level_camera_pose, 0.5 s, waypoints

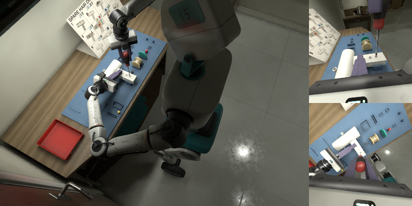R -150 862 676, -1 100 0, 93 1 36, 29. L -208 1007 693, 41 44 80, 89 0 -46, 0. Base. Camera 1091, 0 90 44, 100 0 0
R463715419499600500593501536029 L448752423541544580589500454000 B500500500

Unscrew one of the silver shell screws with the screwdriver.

R463718419500600500596500527000 L448752423541545579589500454000
